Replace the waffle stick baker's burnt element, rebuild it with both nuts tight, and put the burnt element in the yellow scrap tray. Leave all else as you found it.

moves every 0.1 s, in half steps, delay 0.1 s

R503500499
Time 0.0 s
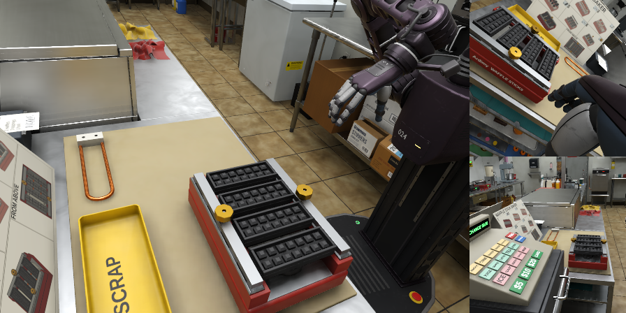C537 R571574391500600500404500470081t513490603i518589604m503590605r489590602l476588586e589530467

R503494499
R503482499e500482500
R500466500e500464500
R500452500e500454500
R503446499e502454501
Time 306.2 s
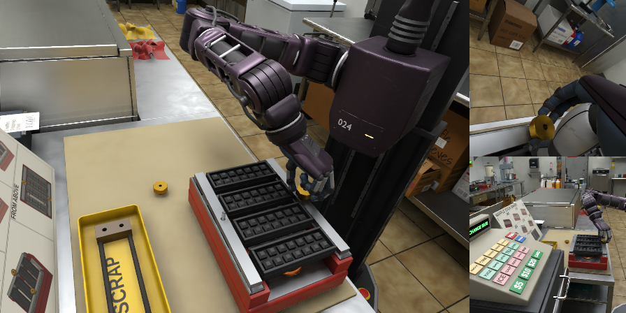C537 R541593355501600500591500459023t512522604i520558606m505558605r492534555l482533550e490548422

R504498501499598502500e509422549
R504498500500596500500t505535483i497479492m499481491l500500498e528400534
R503498497498592499500t505534483r500500498l500500498
R503498499500586500500t505533484i496481493r500500498
R503498499500582500500t504528488i496485495m501486494r500500498l501501498e523462490
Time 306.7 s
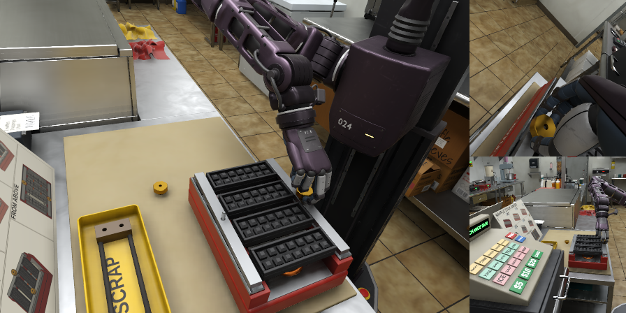C537 R542593356500600500541500409020t512524604i522555605m504557605r491534552l482533547e495530429

R501498498500592500500t503520493i497490497m501490496r500500498
R499498497498604499500t502514496i498492498m501493498r500500498l500501498
R501498498500612500500t502510497i498494498m500495498r500501498
R501500496500612500500t500507498i498495499m500496499r500501498l500500498e578448425
R501500498500614500500l500501498e602436424
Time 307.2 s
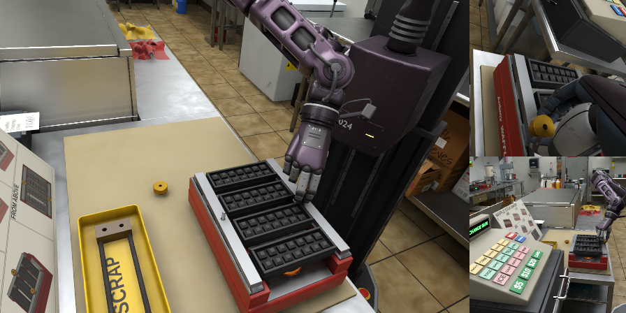C537 R542593355501600500449501414022t513522604i520557605m505557605r492535549l482534544e507519416

R501498498499614502500t501512497i499493498m500495498r500501499l500501499e623434432
R500500500499616502500t502520494i499490497m500492497e631444439
R500498500499614502500t503526491i498488496m500489496e591484441
R500498500500614500500t503527490i498488496r500501499
R498500499501612498500t503523492i498489497m499490496e561508453
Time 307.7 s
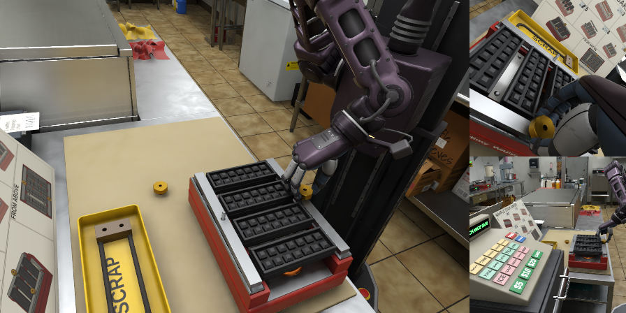C537 R542593355500600500400500496021t512522604i520555605m506557605r492536548l482535543e531510400

R499498502500588500500t501511497i499495499m499495498e568494468
R500498500499552502500t500499500i500501500m500501500r500499501e549494485
R499498502500524500500t500497500i500503500m501503500
Rt501495500i500505500m501505500
Rt501493500i500508500m500507500r500500502l500500501
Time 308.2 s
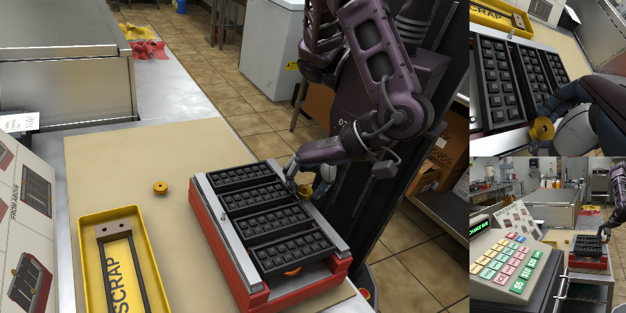C537 R541592355500600500408500540028t512519604i521558605m506560605r492535548l482535543e541510396

Rr500499504l501498503
Rt500497500m499503500r500499503l500499503
R502502501500488500500i499501500r500498503l500498504
R503502499502448501500r500499503l500500503e459506512
R503502499500410500500e424514524
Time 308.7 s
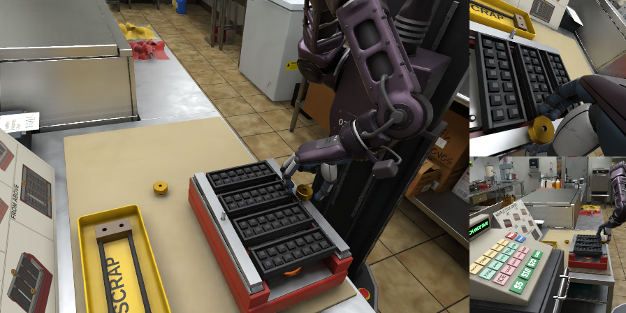C537 R542593355500600500404500526038t513514604i520565605m505565605r492533553l482533548e538510397

R501502498498392499500l500500501e437494542
R500500500498390499500r500500501l500500501e466474555
R504498501500388500500r500500501
R504498501500388500500r500501501l501499501e411516564
R500500500500388500500
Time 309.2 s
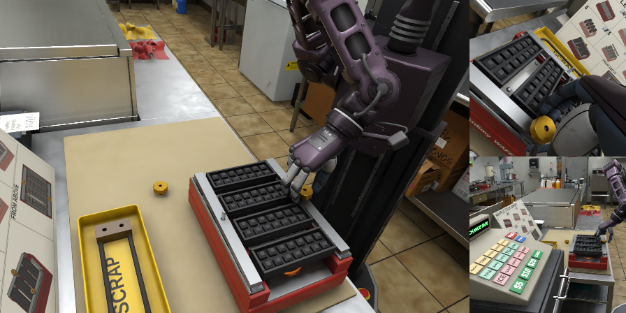C537 R542593355500600500423500436038t513514604i520564605m505565605r492533555l482533549e522509410

R497500501498388499500
R499500502500388500500r500500501e418538573
R502500501500392500500
R502500501501406498500
R501500498501420498500
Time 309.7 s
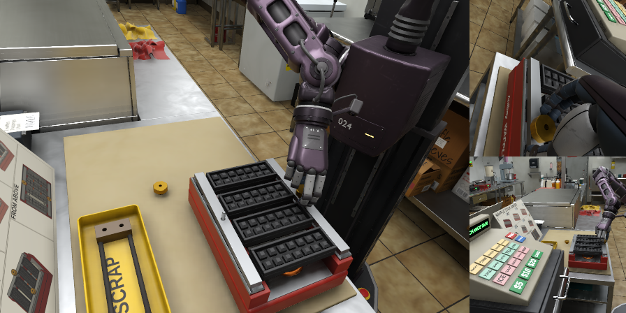C537 R542593356499600501506501400038t513514604i520564605m505565605r492534556l482533550e504517426

R500498496499426497500e464540520
R501498496498424499500e439588513
R501500498498422499500e431624501
R498502499500414500500t500505500i500490500m500490500
R498500499500400500500
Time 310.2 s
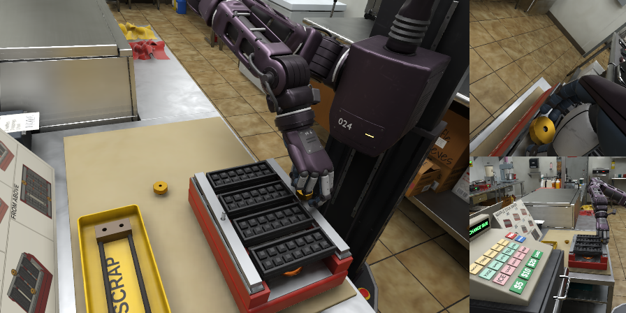C537 R541593355500600500567500426036t513515604i520563605m505563605r492534556l482532550e491538427

R503500499500404500500t500505500i500495500m500495500
R504500500500428500500t500504500
R503500503500460500500t500504500
R501498503500482500500t500504500
R502500501500516500500t500506499i500495499m500496499
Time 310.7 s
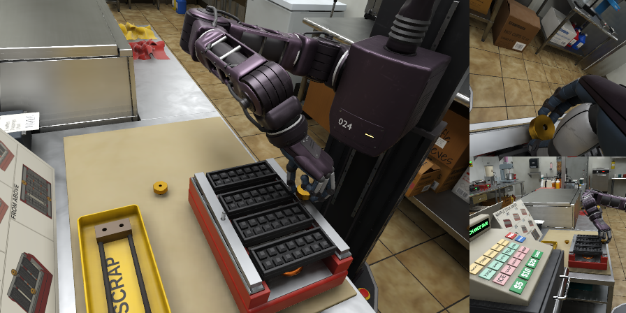C537 R541593355501600500595499470025t513521605i520559606m505559605r492534556l482532550e491550419

R503500499501564503500t502522493i499487497m500488496r500500498l500501499e496462539
R504500500499596502500t504534484i498481493m499482492l500500498
R504498500498598499500t505536481i497480492m499481491r500500497e520406542
R503498499498590499500t505538480i496479492m499479490l501500498
R503498499500582500500r500500498l501500498
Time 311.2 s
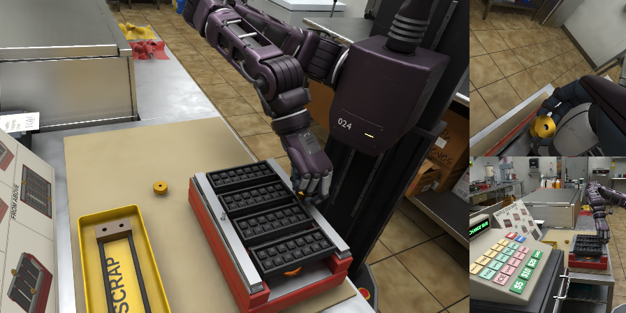C537 R541593355500600500561500421020t512524604i521556605m503556604r492534553l482533548e491538427

R503498499500580500500t504533485i497481494m503485494r500500498e537432497
R503500499500580500500t503525490i499485496m506492497r500500498l500500498e521474485
R503500497500592500500t501517494i499489497m505495498r500500498l500500498
R503500497500604500500t502514496i497491497m502494498r500500498
R503498497499586502500t503511497i497492497m501494498r500500498l500500498
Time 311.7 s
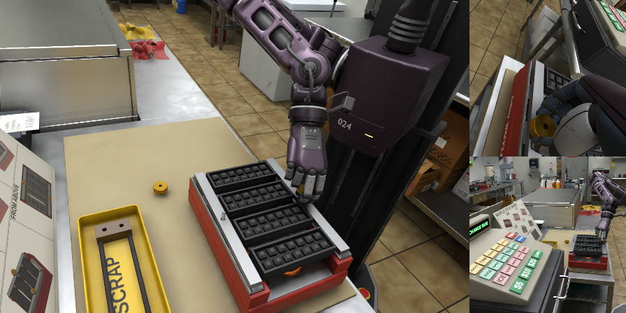C537 R542593355500600500483500402020t511523604i521556606m504556605r492533550l483533545e501522423

R503498497499548502500t504510498i497493498m501496499r500500498
Rt506509498i499495499m501497499r499501498l500501499
Rt507513497i499494499m500496499
Rt508518495i499491498m500493498
R504500500500510500500t508519494r500501499l500501500
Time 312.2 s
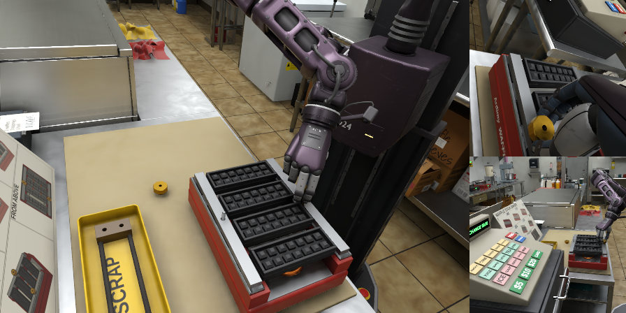C537 R541593355500600499463499407021t509522604i520556605m505556605r491534548l482534543e504521419

R504500500501550498500t508519494i498490497m500492497e539476466
R503500499501582498500t509518495r500501499l500501499e575452445
R505500498502564501500t509516496m500493498r500501499
R503500499501528503500t509515496i498491498m499494498
R503500499t511515496i499492498r500501500
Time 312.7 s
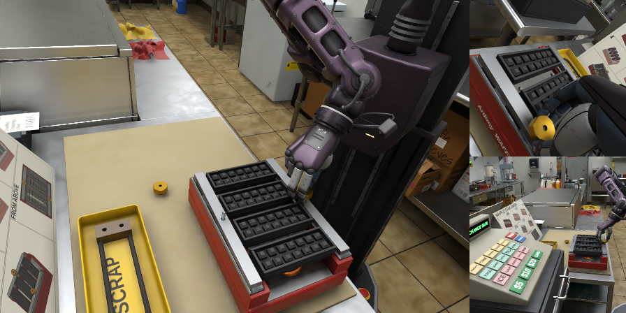C537 R541593355500600500429500429021t509522604i520555605m506555605r492536547l482535543e514514411

Rt511514496
Rt509513497i499493498m500495499
R505500498500528500500t509512497m500496499e534484485
R503500497500572500500e585460462
R505500498500578500500t508511497e596460462
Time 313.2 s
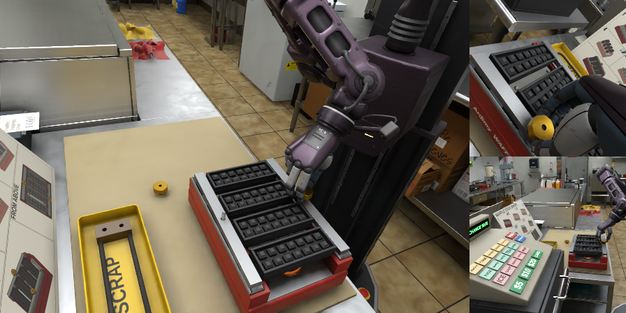C537 R541593355500600499421500438021t509522604i520555605m505555605r492536547l482535542e516513410

R506500496500548500500t508511498
Ri498494498
R501500498t511514497i498492498m500493497
Rt512516496m500493497
R503500499500500500500t509511498i499494499m500495498
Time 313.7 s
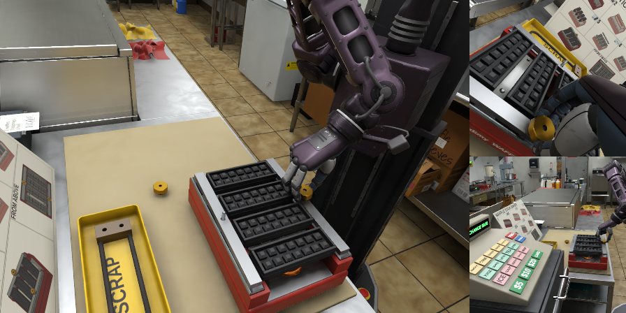C537 R541593355500600500407500463022t508521604i520555605m505556605r492536547l482535542e528508405

R503500499500494500500t502503500i500498500m500499500
R503500497500488500500t500498500i500501500m500502500
R503500499502490501500t500496500i500503500m500504500
R503500499t501495500i500506500m500506500
Rt503492500i500509499m500508500r500500503l500499501
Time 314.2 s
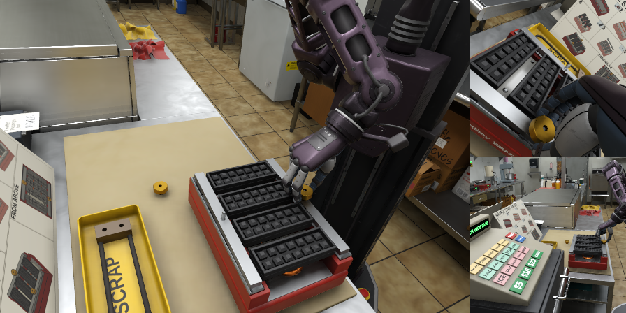C537 R542593355500600500409500458027t508519604i520558606m505558605r492536547l482535542e527508406

Rt504495500i500507499m500506500r500499503l500498504
Rt503498500i500503500m500503500r500498506l500499503
Rt503503500i500499500m500498500r500498505l501499505
Rt502507500i500490500m500494499r500499505l501500505
Rt501506500i500495500m500494500
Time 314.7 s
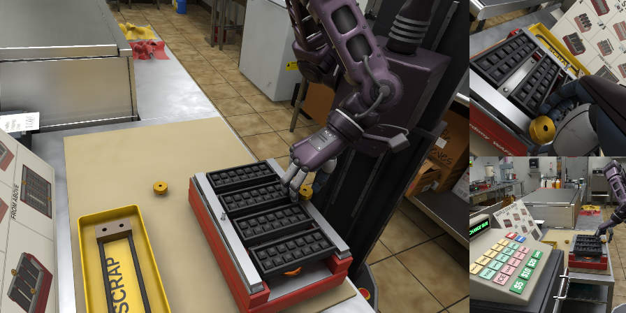C537 R542593355500600500409500458034t512516604i520562605m505563605r492534554l482533548e527508405

R502498501498528499500i500495500m500495500l500500502
R500498500498572499500t500504500i500496500m500495500e521516461
R503500499500578500500t500500499i499499500m500499500e517524457
R503502499502542501500t502518495i498491498m500492497r500500499l500500499
R502500501t505537483i497481493m499482491r500500497l500500498
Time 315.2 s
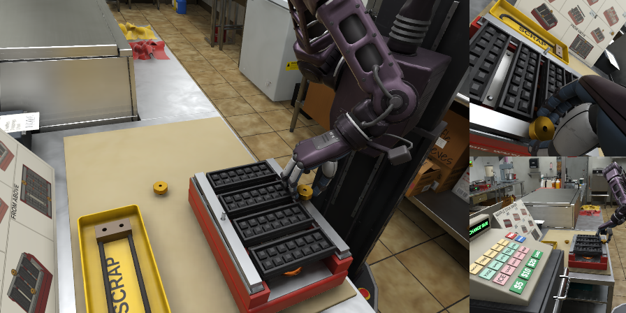C537 R542593355500600500400500497024t512521604i520557605m505558605r492534555l482533550e530511399

Rt508549468i497472487m499474485
R502498501500500500500t508547469i497474487m499476486l501500498
R500498500500512500500t507544472i497473488m500477488r500500498l501501498
R500498500500550500500t506540477i498476490m500480490r500500498e543492484
R500498500500580500500t505536482i498480492m500483492r500500498l500500498e572486474
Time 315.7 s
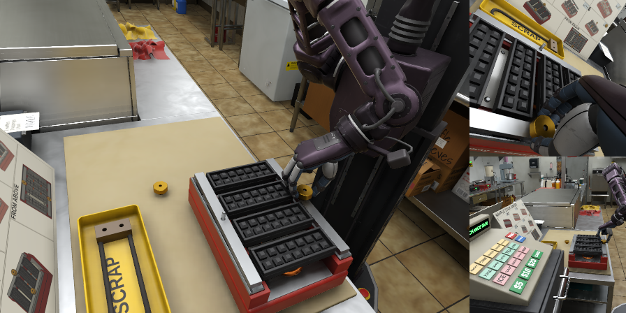C537 R542593355500600500400500503020t511523604i519556605m504555604r492534552l483534547e531511399

R502498501500562500500t506530488i499485495m499487495r500500498l500500498
R504500501500526500500t509522493i500489497m497489496r500500498
Rt512512497i499494498m499493498r500500498l500500498
R502498501t512510499i499495499m500495499r500501498
Rt511508499i498496499l500501498
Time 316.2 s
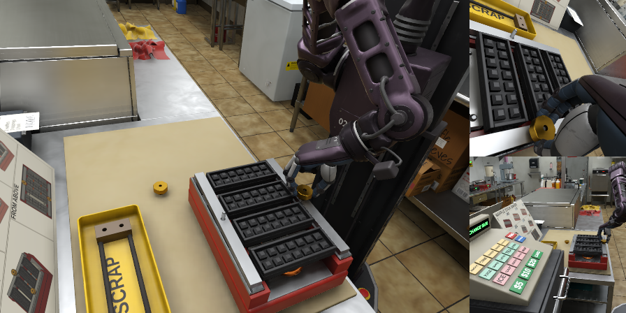C537 R542593355500600500407500537021t508522604i521555605m505556605r492534549l482534544e540510395

Rl500500499
R501500498500496500500t504504499i499497499m500497499
R501500498500490500500t499500500i501500500m499500500r500499501l500499501
R501500498500488500500t499498500i501502500m500503500
Rt500496500i500504500m500505500
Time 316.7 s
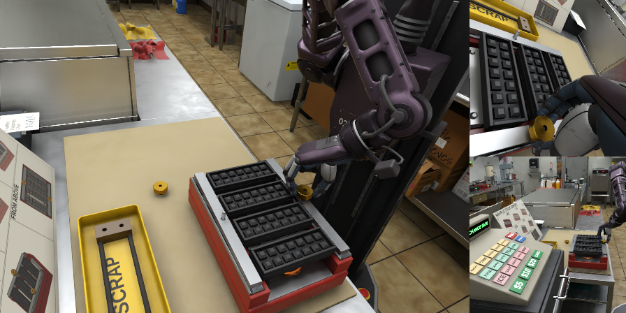C537 R542593355500600500405500532024t507520604i521557605m505557605r492534549l482533544e539510396

Rt502492500i500509500m500509500r500500502l500500501
Rt504493500i499507500m500506500r500500502l501499502
Rt504496500r500501504l501500504
Rr500500503
R502494501t502501500r500500503l500500502
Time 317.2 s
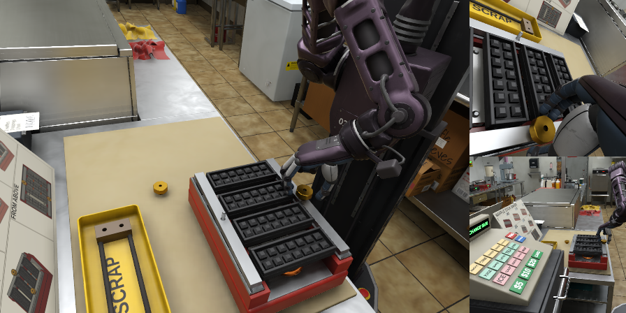C537 R542593355500600500405500531039t511513604i520565605m505565605r492534552l482533547e539510396

R502478501l500500502
R495460502500494500500r500500502e505476526
R478460507500476500500e482476540
R461468513500458500500l500500501e456480554
R444480517500444500500e449478564
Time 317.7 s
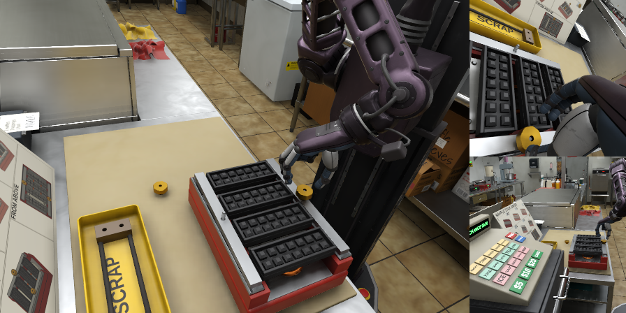C537 R538585356500600500401500516038t512514604i520565605m505565605r492534555l482533549e535505403

R435486518499436502500e448478574
R434492520499432502500e424496580
R435496518500432500500
R433502517500432500500
R435504518500432500500
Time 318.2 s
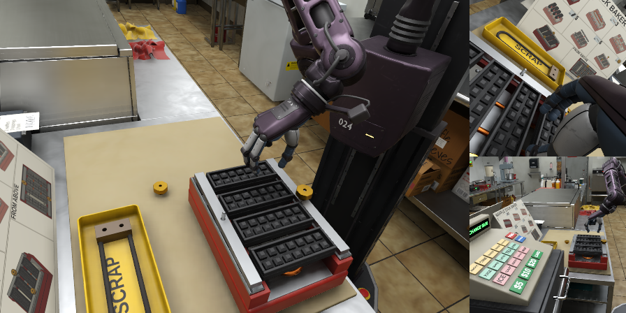C537 R521583361500600500409500459038t512514604i520565605m505565605r492534555l482533550e517506424

R437506519500432500500e399564600
R435508518500432500500e396590601
R431510518500432500500e412596601
R433512517499432502500e434594594
R435514518499432502500
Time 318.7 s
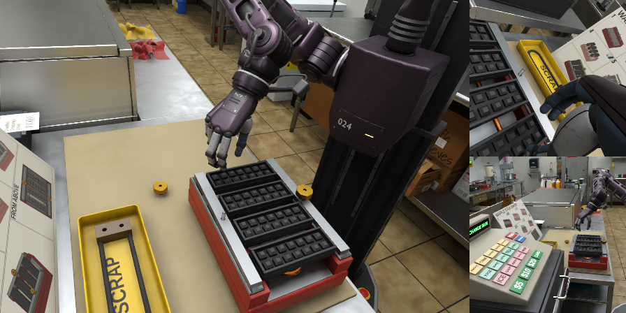C537 R504586366500600500447500415038t512514604i520565605m505565605r492534555l482533550e495525448

R435518518500430500500
R435520518500430500500
R433524517500430500500
R433530517499432502500
R433538517499430502500
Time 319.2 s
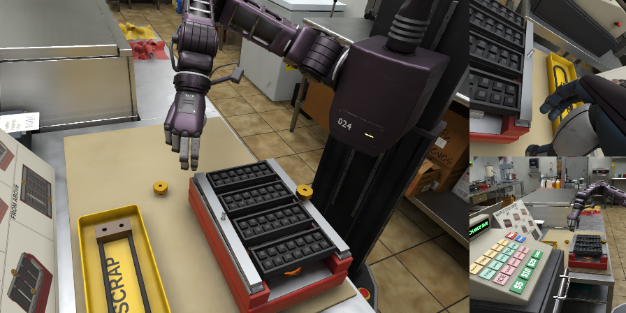C537 R487592371501600501504500400038t512514604i520565605m505565605r492534555l482533550e489542459

R436552516497432501500
R440562516497434501500
R459566512499452502500
R478558507499472502500e493528478
R493536502
